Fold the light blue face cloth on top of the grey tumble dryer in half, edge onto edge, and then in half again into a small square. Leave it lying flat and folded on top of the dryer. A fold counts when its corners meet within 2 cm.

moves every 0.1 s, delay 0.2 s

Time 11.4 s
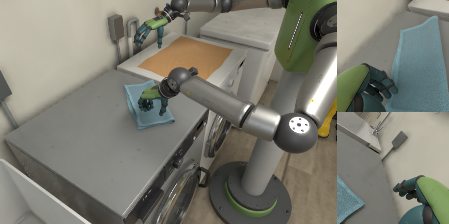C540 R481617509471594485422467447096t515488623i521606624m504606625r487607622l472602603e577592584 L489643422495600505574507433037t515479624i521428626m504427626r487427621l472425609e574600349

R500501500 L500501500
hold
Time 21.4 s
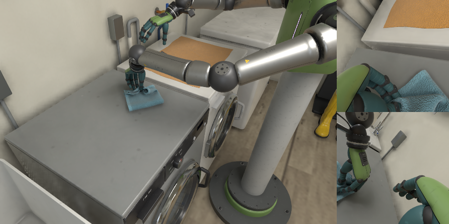C540 R485616512471595485422468447096t515488623i521606624m504606625r487607622l472602603e581591588 L469652472503600491533490406000t516457624i522441626m505443625r487449622l472447609e542597407

L499496504t500501498i499499498m499494499r500485501l499489501
L499497503t499519501i499488500m499486500r500481501l500481500
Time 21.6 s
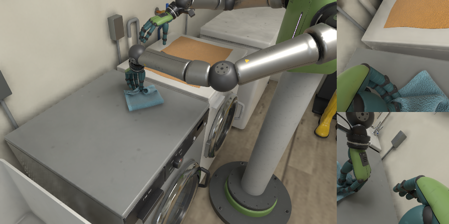C540 R485616512471595485422468447096t515488623i521606624m504606625r487607622l472602603e581591588 L469651472503600491533490406000t516457624i522441626m505443625r487449622l472447609e542597407

L499498503t499523501i500486500m500485500r501486499
L499497504t499524501i500486501m500488501r500491499
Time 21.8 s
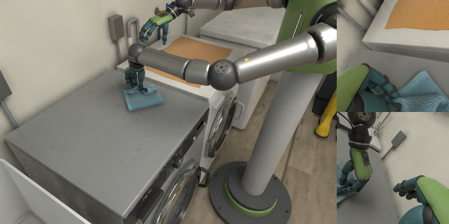C540 R485616512471595485422468447096t515488623i521606624m504606625r487607622l472602603e581591588 L469650473504600491533490406004t515458623i521440625m504440625r487440623l471440610e542596408

L499497504t500510500i500495500m500496500l501495499
L499495503t500502500r500497500
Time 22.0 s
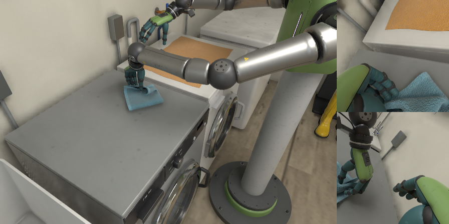C540 R485616512471595485422468447096t515488623i521606624m504606625r487607622l472602603e581591588 L468650474504599491533490406030t515474624i521430626m504429625r488431622l472429610e542596408

L504486506t500498500i500502500m500501500
L510478510t500498500i500501500l500499500e497492491
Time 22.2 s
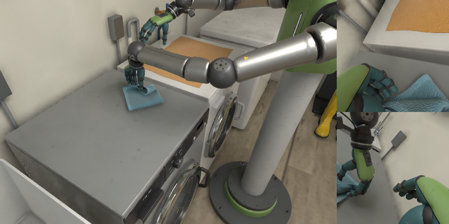C540 R485616512471595485422468447096t515488623i521606624m504606625r487607622l472602603e581591588 L468649475504599491533490406040t515481624i521426626m504427625r487428622l472427609e542595409

L517483510
L523493509502500501500
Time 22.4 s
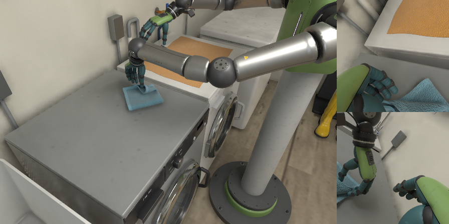C540 R485616512471595485422468447096t515488623i521606624m504606625r487607622l472602603e581591588 L469646476503600491533490406038t515480624i521427626m504427625r488427622l473426609e541595409

L530504507506500502500
L533509506508500502500
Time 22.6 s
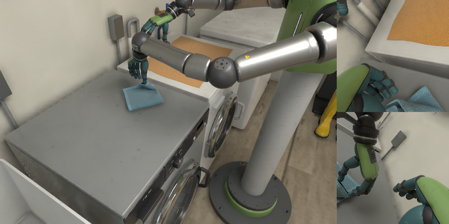C540 R485616512471595485422468447096t515488623i521606624m504606625r487607622l472602603e581591588 L473642478503600491533490406037t515479624i521428626m504427625r488427622l472425609e541593406

L523514503506500501500
L510516501
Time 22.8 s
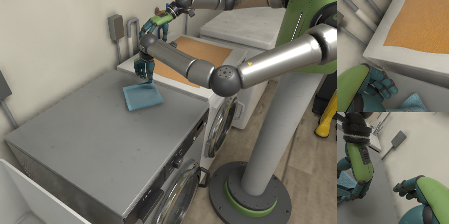C540 R485616512471595485422468447096t515488623i521606624m504606625r487607622l472602603e581591588 L480644480501600496533496406037t515479624i521428626m504427625r488427622l472425609e543597400

L502520500501500500500
L500522500
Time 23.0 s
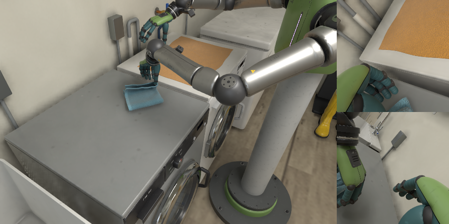C540 R485616512471595485422468447096t515488623i521606624m504606625r487607622l472602603e581591588 L484647481500600500533500406037t515479624i521428626m504427625r488427622l472425609e546601396

L500516500
hold
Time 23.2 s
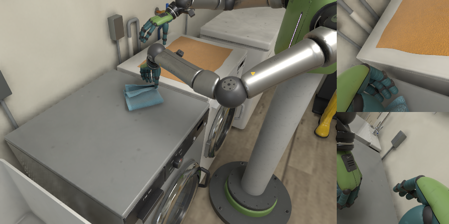C540 R485616512471595485422468447096t515488623i521606624m504606625r487607622l472602603e581591588 L484651481500600500533500406037t515479624i521428626m504427625r488427622l472425609e547603395

hold
hold
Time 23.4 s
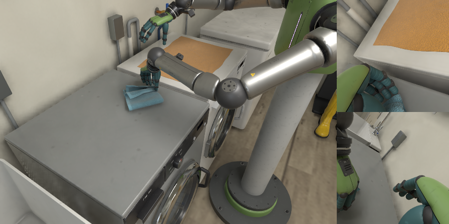C540 R485616512471595485422468447096t515488623i521606624m504606625r487607622l472602603e581591588 L484654481500600500533500406037t515479624i521428626m504427625r488427622l472425609e547605396

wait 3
Lt501500501
L500495500t501506501i500494500m500494500r500494500l500494500
L500486500t501514500i500489500m500489500r500488500l500490500
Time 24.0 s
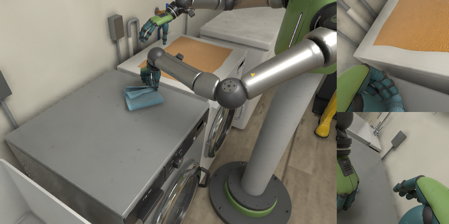C540 R485616512471595485422468447096t515488623i521606624m504606625r487607622l472602603e581591588 L484654481500600500533500406037t515479624i521428626m504427625r488427622l472425609e547605396

L500476498t501521499i500484500m500484500r500485500l500484499
L501469496t500521499i500482500m500482500r500483500l500484497e495485491
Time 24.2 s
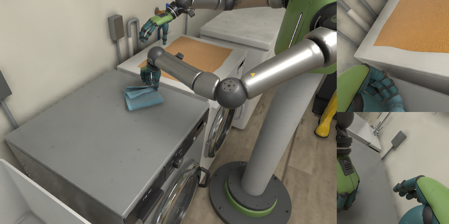C540 R485616512471595485422468447096t515488623i521606624m504606625r487607622l472602603e581591588 L484652481500600500533500406042t515481625i521425626m504425625r488424622l472422609e547605396

L502466492t499517500i500483500m500482500r500484500l500485495e495483487
L503466488t499515499i500483499m500482500r500485500l500487494
